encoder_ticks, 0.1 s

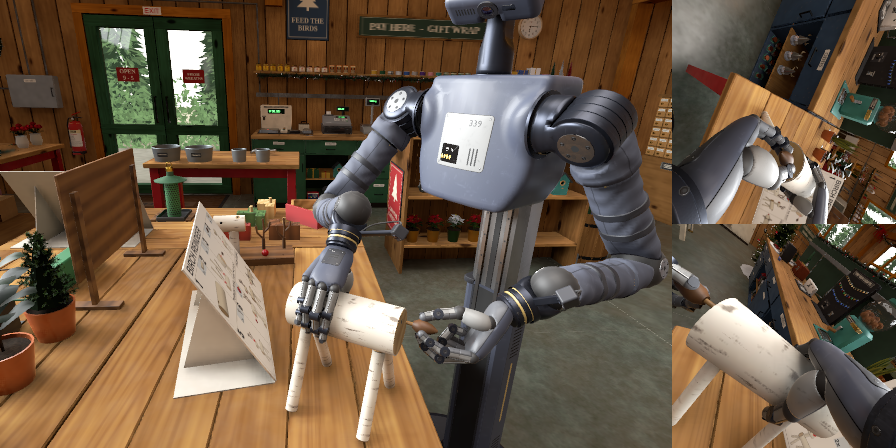R joints 34 17 -58 110 15 -71 32, 486 48 159, 14 8 -99, 82 56 16, 70, tips 18 2 125, 19 94 126, 4 81 126, -12 85 122, -28 97 106. L joints -36 12 7 134 45 -39 114, 398 190 200, 72 -68 13, -42 -28 87, 14, tips 13 -31 124, 23 -59 125, 5 -62 125, -10 -43 55, -22 -42 51. Torso joints 863. Base. Camera 832 552 562, -54 -77 -33, -83 56 2
2429,2244,1384,3299,2213,1239,2417,70,18,2,125,19,94,126,4,81,126,-12,85,122,-28,97,106,1638,2190,2128,3576,2558,1606,3347,14,13,-31,124,23,-59,125,5,-62,125,-10,-43,55,-22,-42,51,863,0,0,2048

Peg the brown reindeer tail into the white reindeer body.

2431,2244,1387,3300,2221,1237,2417,55,13,44,122,19,75,127,6,70,122,-12,86,121,-27,92,108,1649,2180,2114,3591,2491,1576,3386,0,17,-56,115,21,-44,119,6,-53,122,-10,-44,55,-22,-42,51,863,0,0,2048
